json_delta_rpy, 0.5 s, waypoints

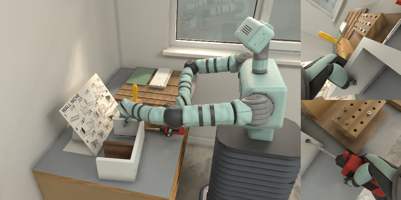R 435 65 42, 25 74 -62, 8 -66 -75, 12, tips 8 24 105, 22 53 101, 4 43 92. L 665 70 86, 23 3 -97, -15 99 -1, 11, tips 4 -23 103, 19 -46 105, 5 -46 106. Base. Camera 254 1094 912, 22 -82 -52, -97 -25 -2

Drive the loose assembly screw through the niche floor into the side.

{"right": {"position": {"x": 10.1, "y": 3.5, "z": 3.5}, "rotation": {"roll": 1.4, "pitch": 0.4, "yaw": 0.1}, "grip": 0.00, "thumb": {"thumb_x": 10.0, "thumb_y": 33.7, "thumb_z": -12.3}, "index": {"index_x": -4.4, "index_y": -17.4, "index_z": -7.0}, "middle": {"middle_x": 1.1, "middle_y": -13.6, "middle_z": -9.8}}, "left": {"position": {"x": -10.9, "y": -3.8, "z": -0.8}, "rotation": {"roll": 0.3, "pitch": 0.5, "yaw": -0.6}, "grip": 0.00, "thumb": {"thumb_x": 15.2, "thumb_y": -43.7, "thumb_z": -24.2}, "index": {"index_x": -3.7, "index_y": 19.9, "index_z": -10.9}, "middle": {"middle_x": -1.3, "middle_y": 22.3, "middle_z": -14.6}}, "base": {"forward": -0.1, "left": 0.1, "turn_left": 0.0}}
